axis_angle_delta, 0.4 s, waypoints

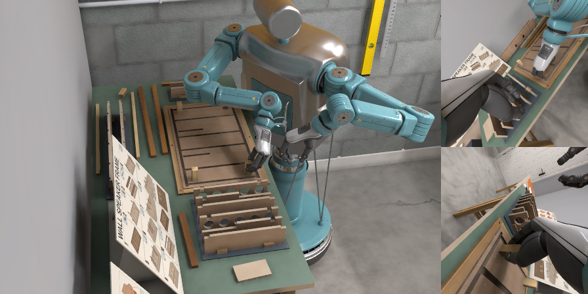R 422 146 37, 41 -27 -87, 62 79 5, 15, tips 14 33 124, 21 62 125, 5 63 125. L 422 326 173, 0 0 -100, -64 76 0, 21, tips 15 -29 124, 21 -65 125, 4 -65 126. Base. Camera 1494 1064 1197, -56 -56 -61, -71 71 1

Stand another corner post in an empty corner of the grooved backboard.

right position: 0.1 -0.1 -0.8; rotation: -0.70 0.71 -0.08 0.6; gripper: 0.0; thumb: 0.4 2.5 -1.0; index: -0.1 -1.7 -0.7; middle: 0.0 -0.8 -0.4
left position: 0.0 0.0 0.0; gripper: 2.1; thumb: 0.0 -0.1 -0.1; index: 0.0 0.0 0.0; middle: 0.0 0.0 0.0
base: 0.0 0.0 0.0
